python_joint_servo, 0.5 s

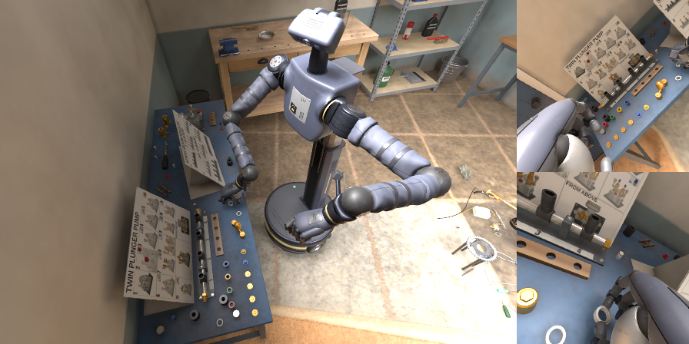R joints 57 4 -96 81 21 -89 119, 517 48 826, 7 9 -99, 87 -50 2, 9, tips 18 30 106, 18 64 108, 6 45 62, -10 42 56, -22 42 51. L joints 111 99 -94 109 104 -72 -19, 420 461 1153, 0 0 -100, -88 48 0, 23, tips 17 -21 106, 16 -73 108, 6 -44 74, -10 -40 66, -21 -39 60. Torso joints 770. Base. Camera 685 697 1860, -29 -57 -77, -87 49 -4
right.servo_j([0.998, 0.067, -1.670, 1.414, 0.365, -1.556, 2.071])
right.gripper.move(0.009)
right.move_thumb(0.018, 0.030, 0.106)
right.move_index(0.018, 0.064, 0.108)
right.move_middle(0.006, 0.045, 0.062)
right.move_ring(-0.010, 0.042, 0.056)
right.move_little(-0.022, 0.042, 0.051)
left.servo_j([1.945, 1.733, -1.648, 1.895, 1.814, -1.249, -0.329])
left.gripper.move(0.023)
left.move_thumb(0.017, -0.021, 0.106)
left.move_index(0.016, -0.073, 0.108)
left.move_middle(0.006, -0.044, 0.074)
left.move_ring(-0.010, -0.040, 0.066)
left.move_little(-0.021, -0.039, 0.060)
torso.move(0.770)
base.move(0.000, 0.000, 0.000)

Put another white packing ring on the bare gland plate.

right.servo_j([1.088, 0.108, -1.603, 1.574, 0.446, -1.693, 2.040])
right.gripper.move(0.000)
right.move_thumb(0.018, 0.034, 0.105)
right.move_index(0.018, 0.059, 0.106)
right.move_little(-0.021, 0.041, 0.051)
left.servo_j([1.944, 1.734, -1.649, 1.897, 1.814, -1.247, -0.329])
